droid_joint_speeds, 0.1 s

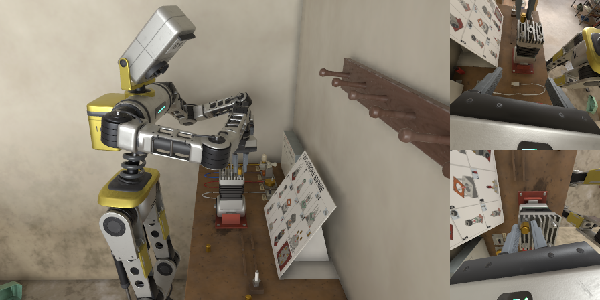R joints 81 6 -84 93 -99 95 153, 387 49 228, 1 0 -100, -92 -38 -1, 25. L joints 4 55 9 107 -72 97 -68, 353 281 251, -1 -77 -64, -100 1 0, 90. Torso joints 483. Base. Camera 522 -1214 830, -14 91 -38, 99 15 1

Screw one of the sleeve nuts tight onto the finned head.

[0.06, -0.05, -0.10, -0.09, 0.10, -0.03, -1.59, 0.77, 0.00, 0.00, 0.00, 0.00, 0.00, 0.00, 0.00, 0.18, 0.000, 0.000, 0.000, 0.00]
